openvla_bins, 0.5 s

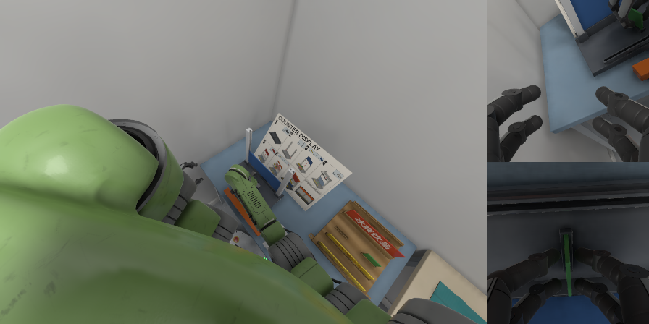R 49 110 853, 29 21 93, -61 -71 35, 14, tips 19 -15 147, 18 15 147, -18 15 147, -18 -15 147. L -231 55 787, 62 -26 74, 35 93 3, 57, tips 19 36 146, 18 -36 146, -18 -36 147, -18 36 146. Base. Camera 840, 0 -49 -87

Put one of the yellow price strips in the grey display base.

126 126 90 126 126 145 44 128 124 128 128 131 127 128 131 128 128 125 128 128 128 128 128 128 128 115 128 128 128 128 128 128 128 128 128 128 128 128 128 128 128
